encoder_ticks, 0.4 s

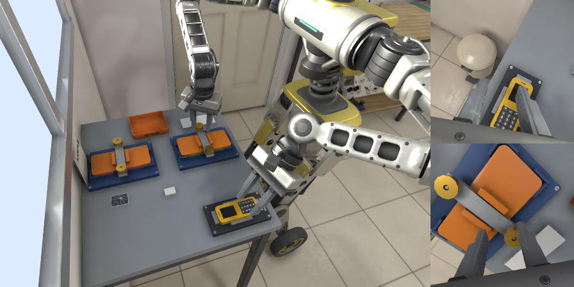R joints 97 18 -115 101 -87 66 33, 395 -37 75, 0 0 -100, 75 -66 0, 38. L joints 90 75 -109 135 -139 69 83, 412 290 125, 56 10 -82, 19 -98 1, 38. Torso joints 417. Base. Camera 643 547 650, -32 -62 -72, -91 41 6
3155,2248,736,3202,1056,2802,2422,38,3077,2905,808,3586,468,2831,2993,38,417,0,0,2048

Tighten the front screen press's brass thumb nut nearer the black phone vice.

3128,2190,757,3151,1050,2815,1869,38,3071,2903,804,3584,458,2827,2998,38,421,0,0,2048
